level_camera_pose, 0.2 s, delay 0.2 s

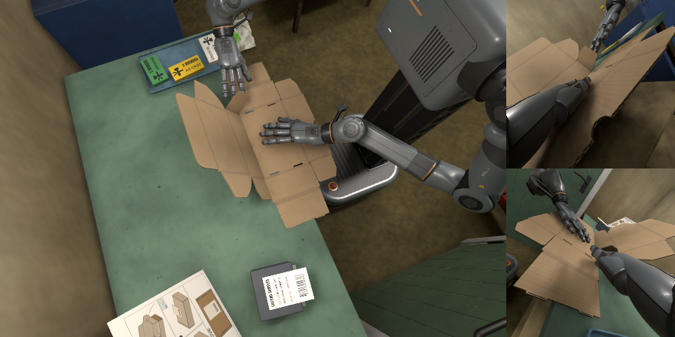R -71 847 577, 2 97 -22, 14 -22 -96, 27, tips 58 103 74, 33 140 100, 6 153 101, -22 144 97. L 109 904 379, -39 92 3, 92 39 -6, 28, tips 58 -103 74, 33 -143 96, 6 -153 101, -22 -144 97. Base. Camera 1657, -1 96 29, 100 1 0
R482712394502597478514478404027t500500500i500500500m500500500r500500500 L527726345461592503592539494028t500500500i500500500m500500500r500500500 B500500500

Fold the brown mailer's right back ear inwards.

R486708383503599488527487405027i500503496 L528728344464593502593536495013i500502502m500506507r500502502
